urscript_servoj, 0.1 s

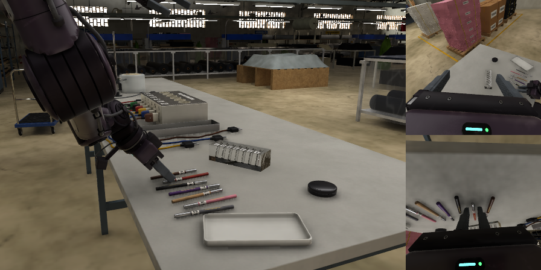R joints 21 7 -98 78 40 -59 -129, 358 107 22, 62 13 -77, -21 98 0, 19. L joints -36 58 60 114 -66 20 -137, 457 404 441, 70 -53 -47, -68 -69 -24, 110. Torso joints 936. Camera 211 -708 349, 27 93 -26, 96 -28 0
servoj([0.3742, 0.1255, -1.7082, 1.3624, 0.6949, -1.0342, -2.2540]) # right
rq_move(212) # right
servoj([-0.6293, 1.0188, 1.0435, 1.9925, -1.1503, 0.3512, -2.3937]) # left
rq_move(0) # left
set_torso([0.936])

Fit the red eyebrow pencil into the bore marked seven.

servoj([0.3681, 0.1184, -1.6890, 1.3338, 0.6661, -1.0103, -2.2407]) # right
